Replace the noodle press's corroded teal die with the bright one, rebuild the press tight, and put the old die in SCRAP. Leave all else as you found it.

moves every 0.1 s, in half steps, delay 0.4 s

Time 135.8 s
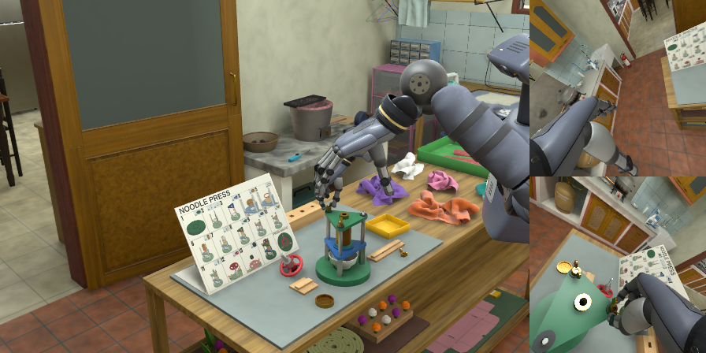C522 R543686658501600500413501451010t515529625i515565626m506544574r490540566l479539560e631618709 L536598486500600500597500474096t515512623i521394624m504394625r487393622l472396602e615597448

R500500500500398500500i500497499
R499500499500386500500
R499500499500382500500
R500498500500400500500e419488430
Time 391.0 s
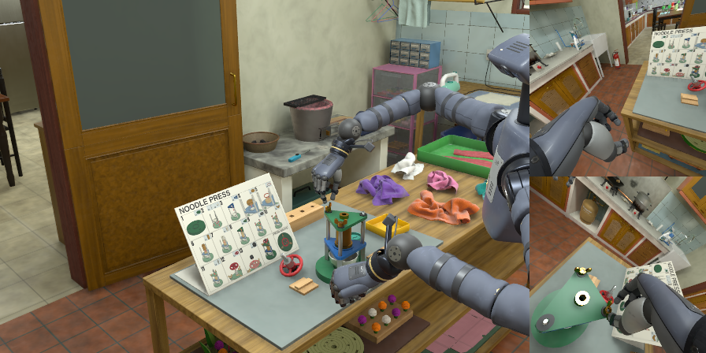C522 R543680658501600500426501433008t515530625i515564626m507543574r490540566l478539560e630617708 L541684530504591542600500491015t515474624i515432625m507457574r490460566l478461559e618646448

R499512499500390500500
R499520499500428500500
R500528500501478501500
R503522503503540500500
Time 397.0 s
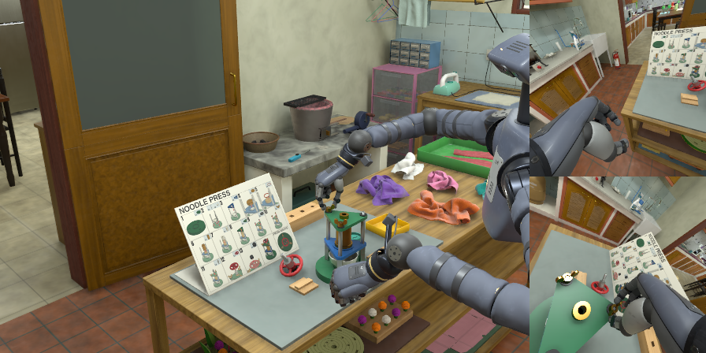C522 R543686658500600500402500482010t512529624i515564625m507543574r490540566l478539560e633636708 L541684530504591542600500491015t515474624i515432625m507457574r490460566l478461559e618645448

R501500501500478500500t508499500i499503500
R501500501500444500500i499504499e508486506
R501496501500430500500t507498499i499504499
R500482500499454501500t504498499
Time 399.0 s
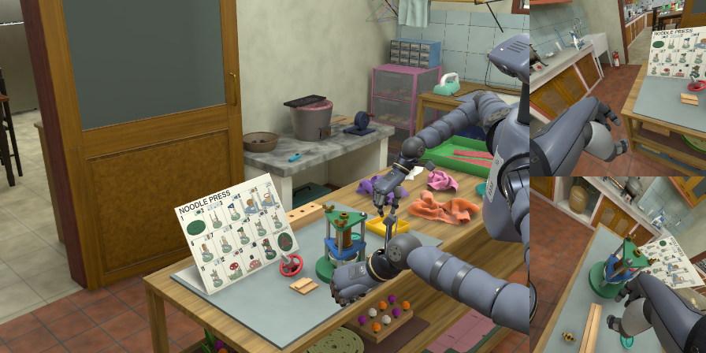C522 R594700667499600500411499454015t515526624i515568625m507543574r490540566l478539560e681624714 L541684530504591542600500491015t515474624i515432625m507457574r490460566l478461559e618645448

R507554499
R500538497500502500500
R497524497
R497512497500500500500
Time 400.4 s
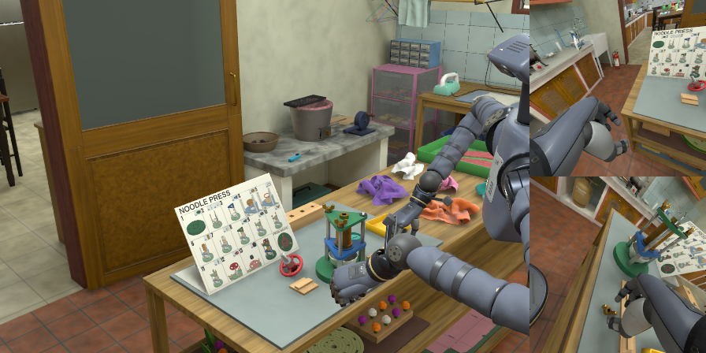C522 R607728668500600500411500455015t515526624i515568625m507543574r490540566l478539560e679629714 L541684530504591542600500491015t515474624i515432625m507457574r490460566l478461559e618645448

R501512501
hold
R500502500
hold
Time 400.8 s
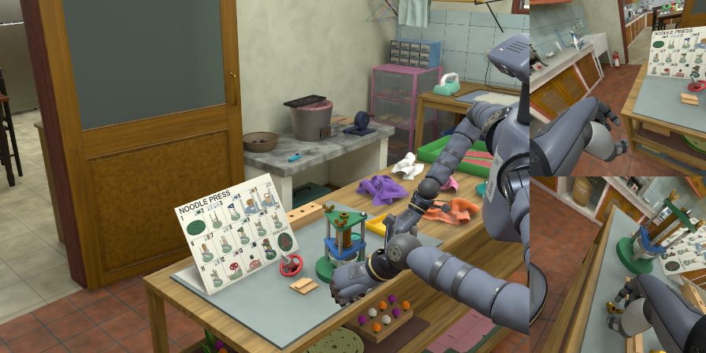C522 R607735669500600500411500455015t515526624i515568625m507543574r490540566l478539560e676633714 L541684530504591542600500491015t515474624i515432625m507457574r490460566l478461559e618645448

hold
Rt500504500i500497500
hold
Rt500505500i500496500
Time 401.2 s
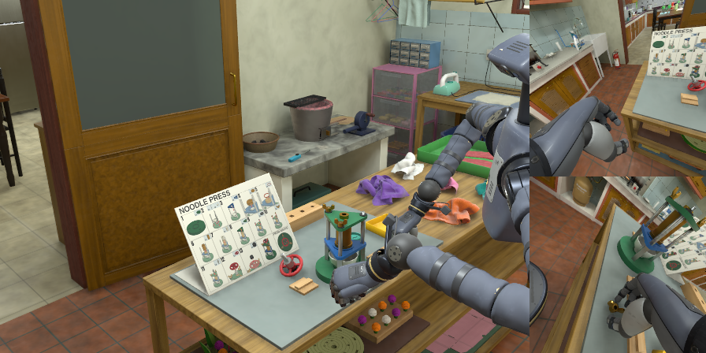C522 R607736668500600500411500455015t515526624i515568625m507543574r490540566l478539560e676634714 L541684530504591542600500491015t515474624i515432625m507457574r490460566l478461559e618645448

Rt500506500i500496500
Ri500496501
Rt500507499i500496500
Rt500508499i501494500
Rt500506500i501493500
Rt500503499i500496499
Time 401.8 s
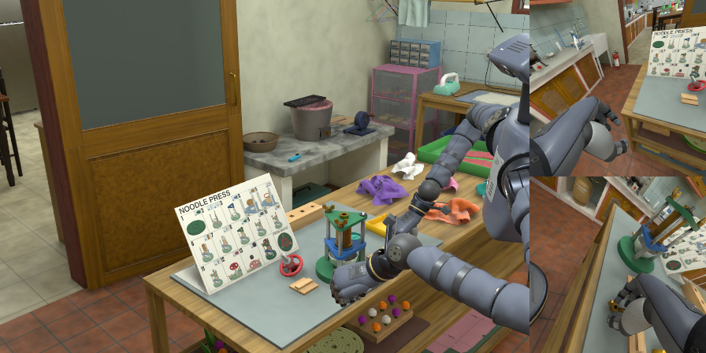C522 R607736669500600500411500455011t515527625i515564625m507543574r490540566l478539560e676634714 L541684530504591542600500491015t515474624i515432625m507457574r490460566l478461559e618645448

R501502501t501508497i501493497m500500499r500501498l501501499
Rt501512495i502489495m500500497r500500497l501501497
Rt501512496
R500500500i502488496m500500497r500500497l501500497
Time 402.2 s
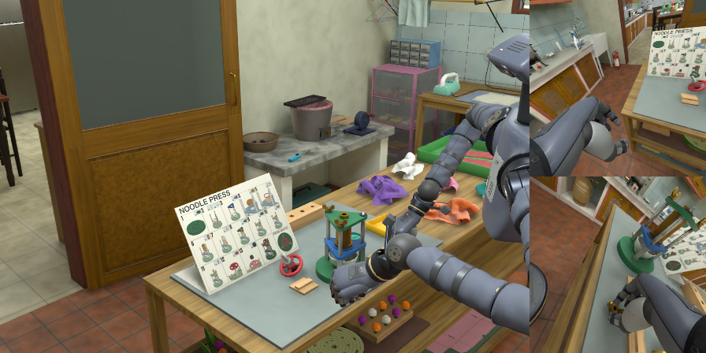C522 R607736668500600500411500455005t515532625i516560626m507543574r490540566l478539560e676634714 L541684530504591542600500491015t515474624i515432625m507457574r490460566l478461559e618645448

R500492500m500500497r500500497
R500482500500498500500t501507499i502491498m500500497l500500498
R499464499500496500500t501504499i501494498m500500497r500500497l500500498
R495450497500494500500t501505499m500500497r499501498l500501498
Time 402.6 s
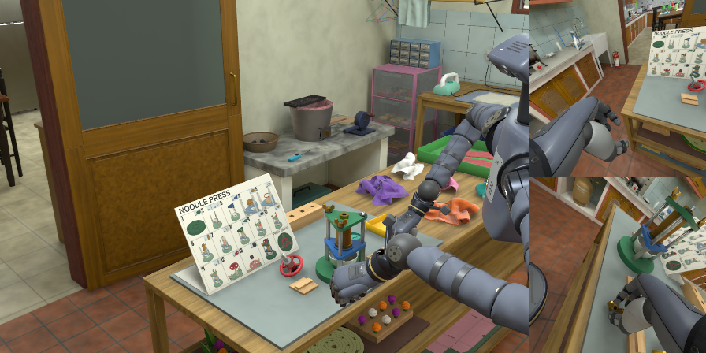C522 R607736669500600500411500455003t515534624i516560625m507543571r490540563l479540557e676634714 L541684530504591542600500491015t515474624i515432625m507457574r490460566l478461559e618645448

R489446497500486500500i500495498l500501499
R485446492500478500500r499502500
R482446489500474500500
R477444489501466499500
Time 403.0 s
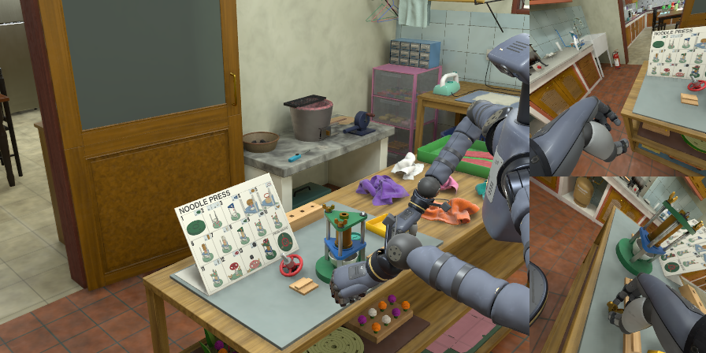C522 R607732668500600500411500454004t515532624i516559626m507544568r491540560l479540554e677631714 L541684530504591542600500491015t515474624i515432625m507457574r490460566l478461559e618645448

R468436485499454499500
R460428479499444499500e464502508
R451422474499430499500t500507498i501494499m500500501e434506507
R442416471500418500500t500509498i501493498m500501500r500500499e409506506
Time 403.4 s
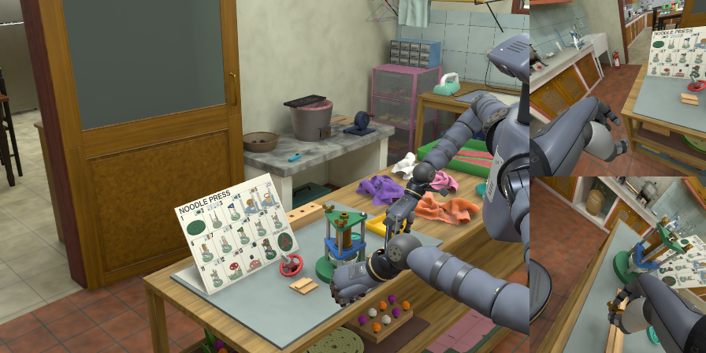C522 R603720667500600500419500442005t515532624i516559625m507544566r490541559l479541554e679627714 L541684530504591542600500491015t515474624i515432625m507457574r490460566l478461559e618645448

R438418469497412500500i501491497m500501499r500501498l500500499
R438422469499412499500t501510497i502490497m500501498l500501498
R439430471500414500500t502511497i502489497m500500498r500501498
R442436471500416500500t502512496i502489496m500500498e367494465
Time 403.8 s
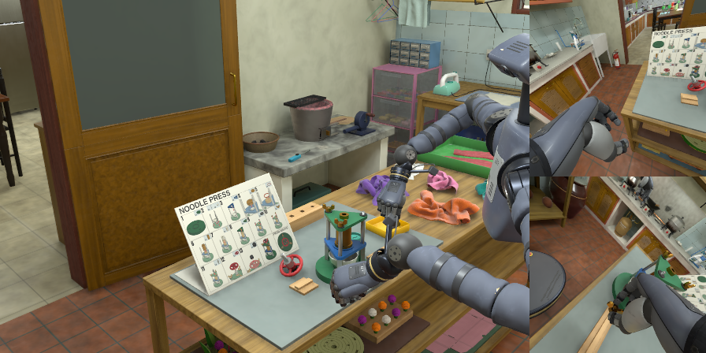C522 R595704663500600501450501413004t515532624i516560625m507544566r490542559l479541554e671627715 L541684530504591542600500491015t515474624i515432625m507457574r490460566l478461559e618645448

R448448474501424499500l500500499e381488459
R455462476501434499500t500511496e399490456
R464476481500446500500e420492458
R472488487500458500500
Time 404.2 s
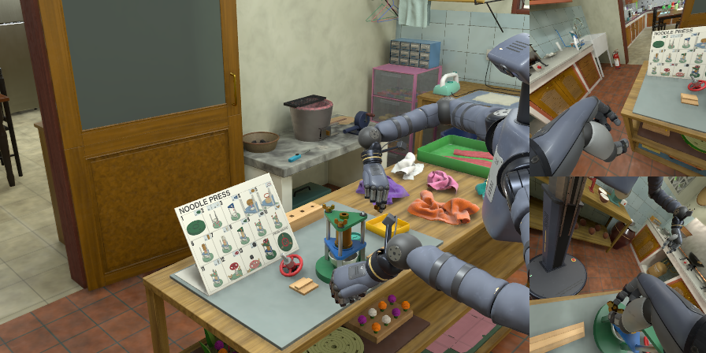C522 R581687656500600500515500401004t515533624i516560626m507545564r490543557l478541552e644629713 L541684530504591542600500491015t515474624i515432625m507457574r490460566l478461559e618645448

R485504495501476499500
R493514498500490500500
R500512500500498500500
hold
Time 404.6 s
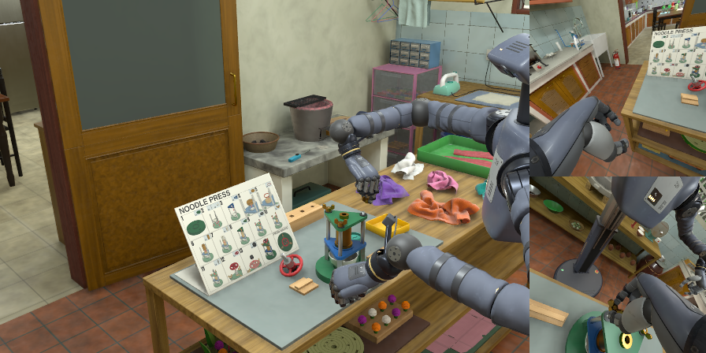C522 R571678651500600499562500422003t516534624i516559625m507545563r490543557l478541551e622626704 L541684530504591542600500491015t515474624i515432625m507457574r490460566l478461559e618645448

hold
hold
hold
hold
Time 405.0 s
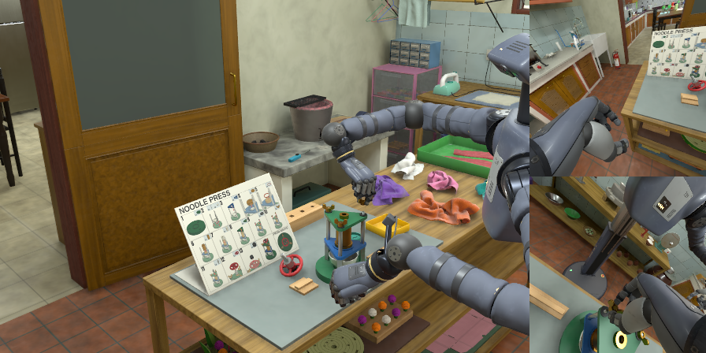C522 R569679650500600500571499429003t516534624i516559625m507545563r490543557l478541551e617627701 L541684530504591542600500491015t515474624i515432625m507457574r490460566l478461559e618645448

hold
R501512499
R500522497
R500524497
R499520499
R500514500
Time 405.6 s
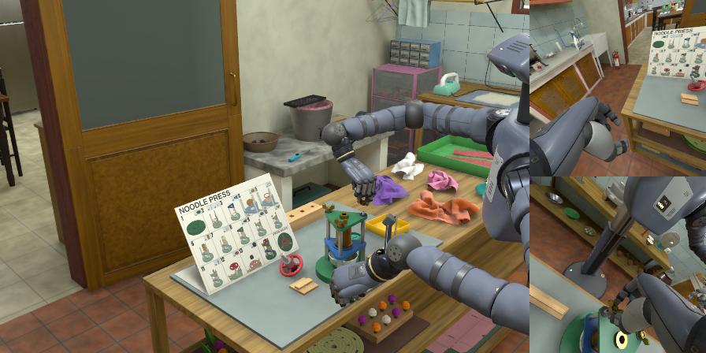C522 R569679650500600500571500429003t516534624i516559625m507545563r490543557l478541551e617627701 L541684530504591542600500491015t515474624i515432625m507457574r490460566l478461559e618645448

R500510500
R500510500
R500510500
hold
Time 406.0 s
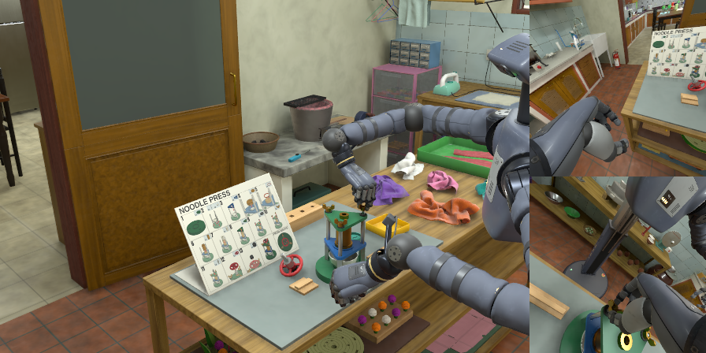C522 R569684650501600500571499429003t516534624i516559625m507545563r490543557l478541551e617630700 L541684530504591542600500491015t515474624i515432625m507457574r490460566l478461559e618645448

hold
R500502500501548501500e534498523
R500502500501596501500
R503500503499610501500e589496549
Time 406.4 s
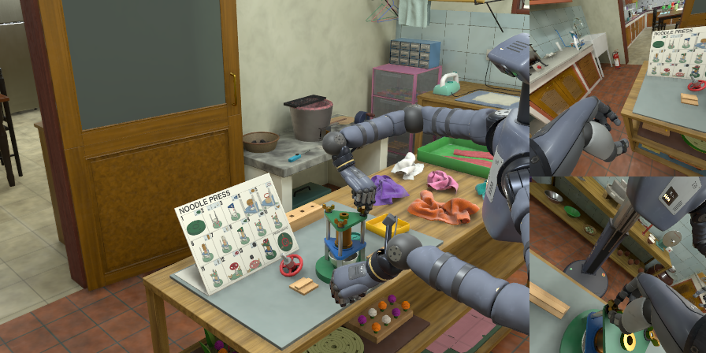C522 R569687650500600500571499429003t516534624i516559625m507545563r490543557l478541551e617631700 L541684530504591542600500491015t515474624i515432625m507457574r490460566l478461559e618645448

R501500504497612500500
R500500503499608501500t504511497r500501499e588484536
R499500501499602501500
R499500501499590501500
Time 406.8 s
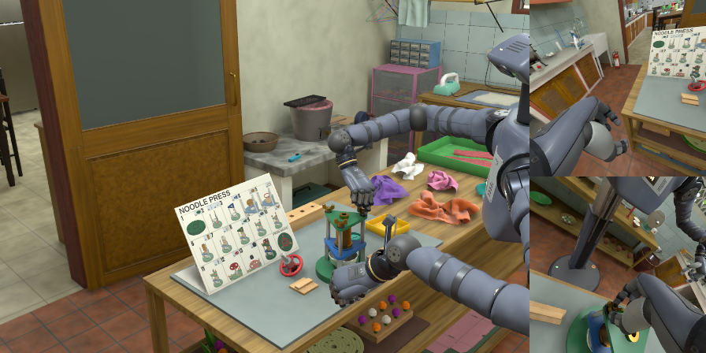C522 R568687649500600501541501409004t514533624i516559625m507545563r490543557l478541551e624630705 L541684530504591542600500491015t515474624i515432625m507457574r490460566l478461559e618645448

R500500500499578501500t506511497i501490497
R501500501500572500500
R501502501500570500500
R500502500500572500500
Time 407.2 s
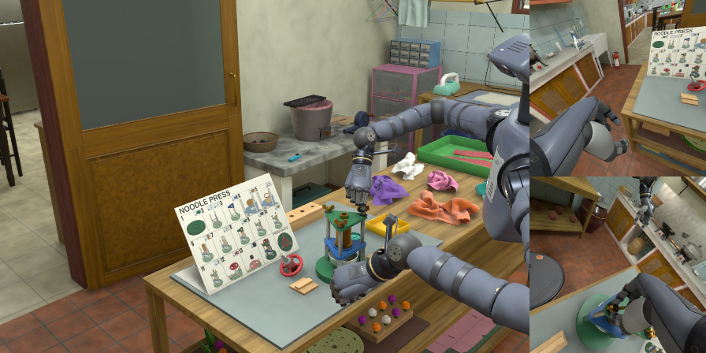C522 R569687650500600500462500407003t512534623i516558625m507545563r490543556l478541551e642628713 L541684530504591542600500491015t515474624i515432625m507457574r490460566l478461559e618645448

R501502501500574500500
R501500501500578500500
R501502501500586500500
R499502501500594500500t506511497
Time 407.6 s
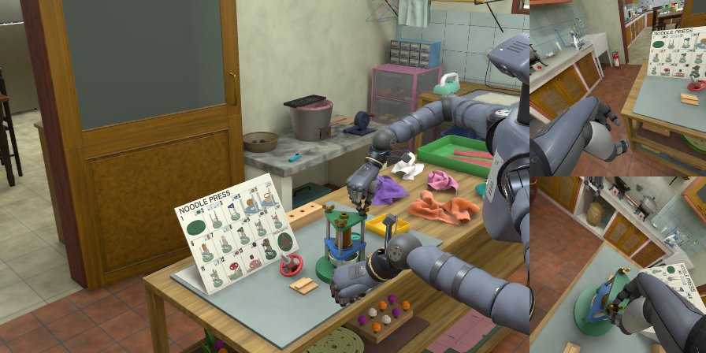C522 R569687650500600500419500442003t513534624i516559625m507545563r490544556l478541551e649626714 L541684530504591542600500491015t515474624i515432625m507457574r490460566l478461559e618645448

R500502500500602500500
R500502500500610500500e395530454
R501502499501614499500e387526442
R501502499500614497500e389498435
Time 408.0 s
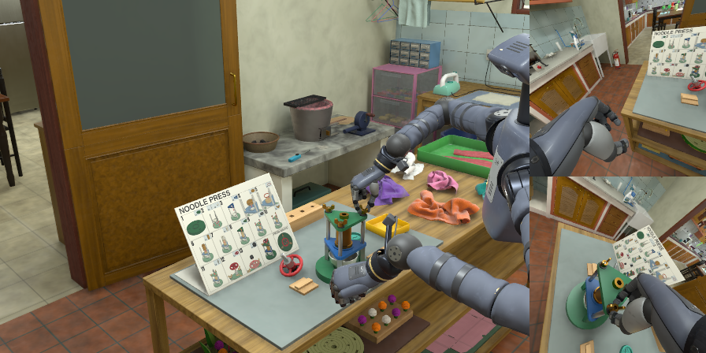C522 R569687650500600500400500498003t513534624i516559625m507545563r490544556l478541551e645630713 L541684530504591542600500491015t515474624i515432625m507457574r490460566l478461559e618645448

R500502497500614497500e397458439
R500500500503606497500e413438441
R501500501503566497500e450458462
hold
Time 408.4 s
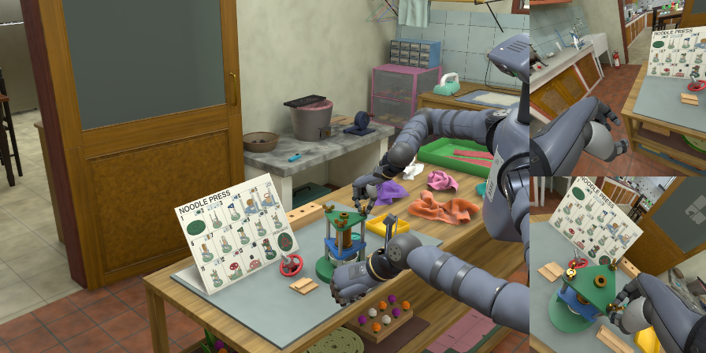C522 R569687650499600499430500571003t515534624i516559625m507545563r490544556l478541551e625636704 L541684530504591542600500491015t515474624i515432625m507457574r490460566l478461559e618645448

R501500501
hold
Rt504508498i501492498
Rt501503499i500497499
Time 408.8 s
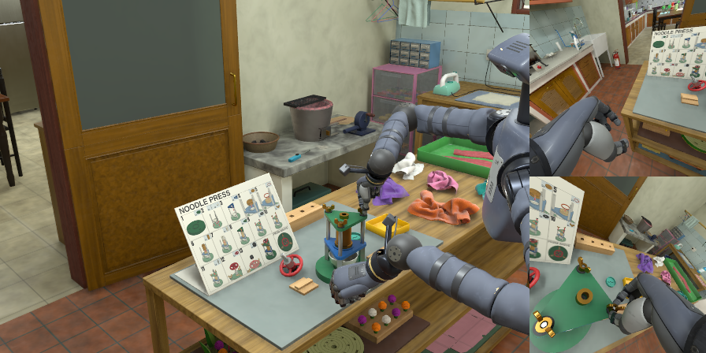C522 R569687650499600501493499600003t515534624i516559625m507545563r490544556l478541551e608627694 L541684530504591542600500491015t515474624i515432625m507457574r490460566l478461559e618645447

Rt500499500i500501500
R500500500500502500500t500498500i500502500
Ri500502500
hold
